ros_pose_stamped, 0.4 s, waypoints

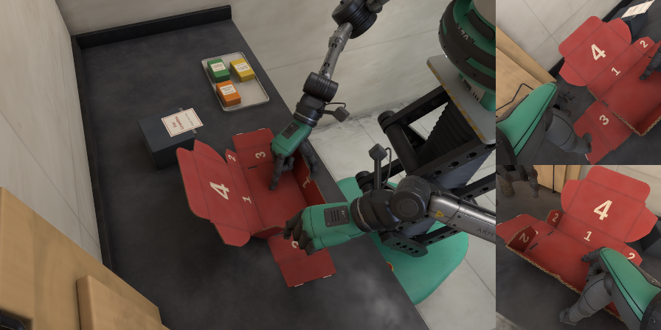R 443 63 11, -12 36 -93, 95 31 -1, 71, tips 15 -10 122, 15 108 123, 6 44 74, -10 40 66, -21 39 59. L 465 259 90, 11 -10 -99, -99 12 -12, 43, tips 16 -8 120, 15 -89 126, 7 -43 74, -10 -40 66, -21 -39 60. Base. Camera 632 571 743, -9 -61 -79, -99 15 0
right_pose: {position: {x: 0.4434, y: 0.0627, z: 0.0111}, orientation: {x: -0.577, y: -0.794, z: -0.111, w: 0.158}}
right_gripper: {position: 0.0712}
right_thumb: {thumb_x: 0.0154, thumb_y: -0.0102, thumb_z: 0.1222}
right_index: {index_x: 0.0152, index_y: 0.1080, index_z: 0.1226}
right_middle: {middle_x: 0.0064, middle_y: 0.0440, middle_z: 0.0738}
right_ring: {ring_x: -0.0098, ring_y: 0.0398, ring_z: 0.0656}
right_little: {little_x: -0.0215, little_y: 0.0391, little_z: 0.0592}
left_pose: {position: {x: 0.4651, y: 0.2593, z: 0.0896}, orientation: {x: -0.658, y: 0.749, z: -0.072, w: 0.008}}
left_gripper: {position: 0.0433}
left_thumb: {thumb_x: 0.0157, thumb_y: -0.0080, thumb_z: 0.1197}
left_index: {index_x: 0.0153, index_y: -0.0894, index_z: 0.1255}
left_middle: {middle_x: 0.0065, middle_y: -0.0432, middle_z: 0.0743}
left_ring: {ring_x: -0.0097, ring_y: -0.0400, ring_z: 0.0660}
left_little: {little_x: -0.0212, little_y: -0.0390, little_z: 0.0597}
base: {forward: 0.0000, left: 0.0000, turn_left: 0.000}

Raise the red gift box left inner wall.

right_pose: {position: {x: 0.4416, y: 0.0616, z: 0.0012}, orientation: {x: -0.579, y: -0.793, z: -0.099, w: 0.163}}
right_gripper: {position: 0.0563}
right_thumb: {thumb_x: 0.0124, thumb_y: -0.0074, thumb_z: 0.1230}
right_index: {index_x: 0.0126, index_y: 0.1050, index_z: 0.1227}
right_middle: {middle_x: 0.0064, middle_y: 0.0443, middle_z: 0.0732}
right_ring: {ring_x: -0.0098, ring_y: 0.0398, ring_z: 0.0658}
right_little: {little_x: -0.0210, little_y: 0.0392, little_z: 0.0583}
left_pose: {position: {x: 0.4389, y: 0.2768, z: 0.0510}, orientation: {x: -0.594, y: 0.802, z: -0.053, w: 0.035}}
left_gripper: {position: 0.0294}
left_thumb: {thumb_x: 0.0159, thumb_y: -0.0182, thumb_z: 0.1072}
left_index: {index_x: 0.0157, index_y: -0.0781, index_z: 0.1128}
left_middle: {middle_x: 0.0065, middle_y: -0.0435, middle_z: 0.0740}
left_ring: {ring_x: -0.0098, ring_y: -0.0405, ring_z: 0.0654}
left_little: {little_x: -0.0209, little_y: -0.0391, little_z: 0.0598}
base: {forward: 0.0001, left: 0.0000, turn_left: 0.000}
